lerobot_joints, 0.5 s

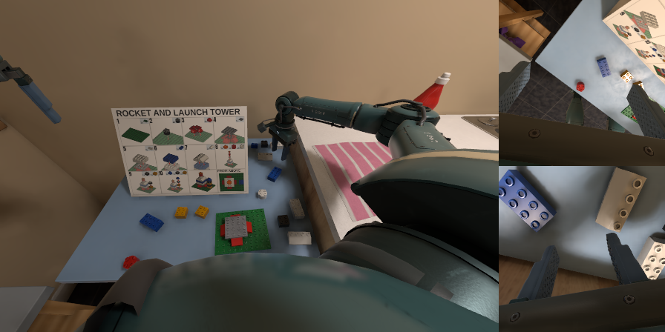R joints 71 63 -79 84 -97 83 -68, 484 -403 858, -2 2 -100, 100 -1 -2, 54. L joints 113 28 -94 61 -76 106 -145, 559 208 1140, 0 1 -100, 0 -100 -1, 110. Torso joints 379. Base. Head -30 46. Camera 99 -40 1309, 60 -35 -72, -50 -87 0
{"right_j1.pos": 70.8, "right_j2.pos": 62.6, "right_j3.pos": -79.1, "right_j4.pos": 84.0, "right_j5.pos": -96.9, "right_j6.pos": 83.5, "right_j7.pos": -68.3, "right_grip.pos": 49, "left_j1.pos": 112.9, "left_j2.pos": 27.7, "left_j3.pos": -94.1, "left_j4.pos": 61.2, "left_j5.pos": -75.5, "left_j6.pos": 105.6, "left_j7.pos": -145.2, "left_grip.pos": 100, "t1.pos": 379.5, "forward.pos": 0.0, "left.pos": 0.0, "turn_left.pos": 0.0, "pan.pos": -30.0, "tilt.pos": 45.8}

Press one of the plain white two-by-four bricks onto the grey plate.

{"right_j1.pos": 74.2, "right_j2.pos": 46.1, "right_j3.pos": -77.8, "right_j4.pos": 45.6, "right_j5.pos": -97.9, "right_j6.pos": 83.4, "right_j7.pos": -65.2, "right_grip.pos": 49, "left_j1.pos": 112.9, "left_j2.pos": 27.7, "left_j3.pos": -94.1, "left_j4.pos": 61.3, "left_j5.pos": -75.5, "left_j6.pos": 105.6, "left_j7.pos": -145.2, "left_grip.pos": 100, "t1.pos": 379.4, "forward.pos": 0.0, "left.pos": 0.0, "turn_left.pos": 0.0, "pan.pos": -30.0, "tilt.pos": 45.8}
